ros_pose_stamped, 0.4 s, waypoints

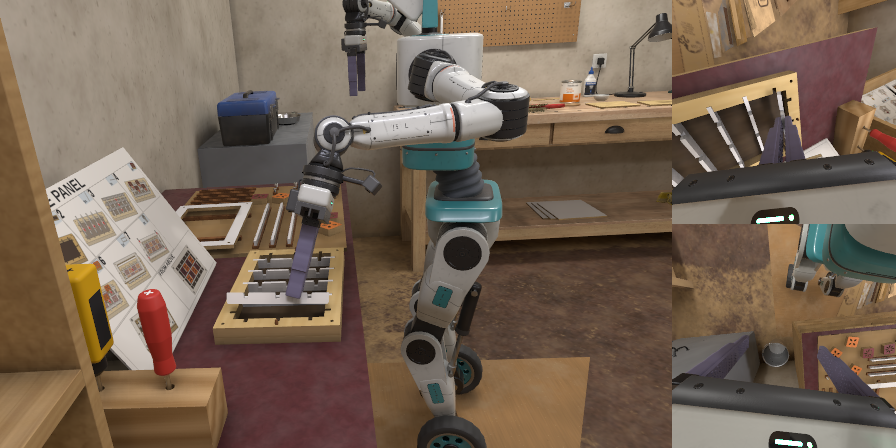R 310 -208 281, 0 0 -100, 0 100 0, 128. L 234 753 65, 19 44 -88, -19 90 40, 5. Base. Camera -19 1447 450, 23 -91 -35, -97 -23 -5
right_pose: {position: {x: 0.3097, y: -0.2077, z: 0.2813}, orientation: {x: 0.000, y: 1.000, z: 0.000, w: 0.000}}
right_gripper: {position: 0.1280}
left_pose: {position: {x: 0.2343, y: 0.7534, z: 0.0654}, orientation: {x: -0.073, y: 0.967, z: 0.217, w: 0.113}}
left_gripper: {position: 0.0053}
base: {forward: 0.0000, left: 0.0000, turn_left: 0.000}

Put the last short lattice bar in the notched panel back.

right_pose: {position: {x: 0.3097, y: -0.2080, z: 0.2812}, orientation: {x: 0.000, y: 1.000, z: 0.000, w: 0.000}}
left_pose: {position: {x: 0.2348, y: 0.7528, z: 0.0574}, orientation: {x: -0.073, y: 0.966, z: 0.220, w: 0.114}}
left_gripper: {position: 0.0004}
